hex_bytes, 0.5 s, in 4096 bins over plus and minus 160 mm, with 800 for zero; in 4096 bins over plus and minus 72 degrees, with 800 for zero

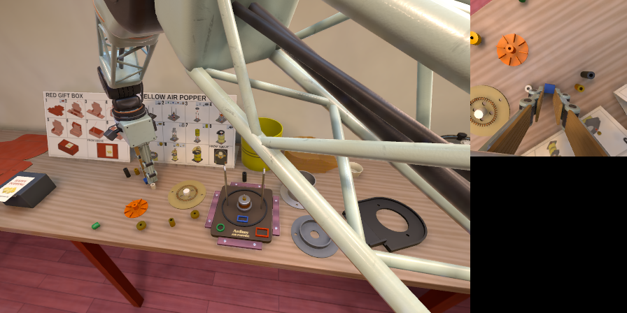R -329 521 563, -4 100 -3, -64 0 77, 23. Base. Camera 545, -2 62 78, 100 3 0

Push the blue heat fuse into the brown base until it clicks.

8087DA60B800800800FFB800800800
